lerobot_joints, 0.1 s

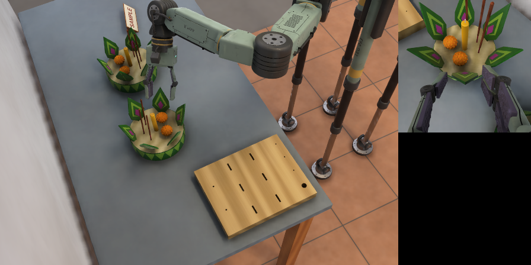R joints -43 107 91 111 105 102 -120, 758 12 846, 35 48 -81, 81 -58 1, 61. Torso joints 553. Base. Camera 933 844 1913, -17 -51 -84, -90 42 -7
{"j1.pos": -43.4, "j2.pos": 107.1, "j3.pos": 90.7, "j4.pos": 111.2, "j5.pos": 105.4, "j6.pos": 101.8, "j7.pos": -119.9, "grip.pos": 51, "t1.pos": 553.1, "forward.pos": 0.0, "left.pos": 0.0, "turn_left.pos": 0.0}

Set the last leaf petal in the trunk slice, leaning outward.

{"j1.pos": -42.6, "j2.pos": 108.4, "j3.pos": 88.7, "j4.pos": 111.4, "j5.pos": 103.1, "j6.pos": 103.6, "j7.pos": -120.4, "grip.pos": 51, "t1.pos": 553.1, "forward.pos": 0.0, "left.pos": 0.1, "turn_left.pos": 0.0}
